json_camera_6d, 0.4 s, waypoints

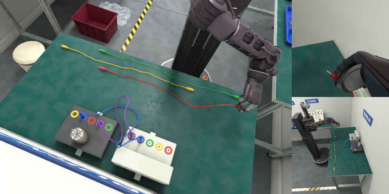R 367 37 654, -28 57 77, -9 78 -61, 7, tips 12 30 104, 20 49 106, 5 50 105, -9 35 47, -18 35 42. Base. Camera 713, 6 -44 -90
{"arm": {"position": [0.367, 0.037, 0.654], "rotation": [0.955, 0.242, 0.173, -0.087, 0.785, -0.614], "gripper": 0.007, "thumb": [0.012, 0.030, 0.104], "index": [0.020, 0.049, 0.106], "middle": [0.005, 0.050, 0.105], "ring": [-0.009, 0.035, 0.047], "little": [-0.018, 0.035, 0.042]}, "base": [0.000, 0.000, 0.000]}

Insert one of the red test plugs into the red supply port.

{"arm": {"position": [0.280, 0.064, 0.600], "rotation": [0.752, 0.220, 0.621, 0.342, 0.675, -0.653], "gripper": 0.000, "thumb": [0.015, 0.052, 0.094], "index": [0.018, 0.037, 0.101], "middle": [0.005, 0.040, 0.100], "ring": [-0.009, 0.035, 0.048], "little": [-0.018, 0.035, 0.042]}, "base": [0.000, 0.000, 0.000]}
